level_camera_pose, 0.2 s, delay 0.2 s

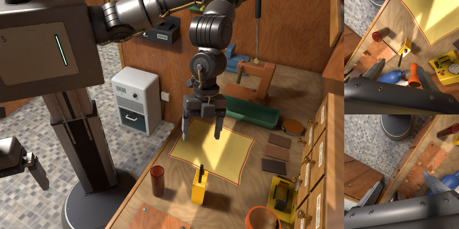R -314 415 230, 0 100 0, 95 0 32, 110. L 82 509 461, -4 96 -29, 99 8 14, 85. Camera 785, 0 68 73, 100 1 0
R422604308500600500595500532110 L520627365496596471599508514085

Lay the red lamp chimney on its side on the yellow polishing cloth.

R422604307500600500595500532110 L514637370487584447599512495085
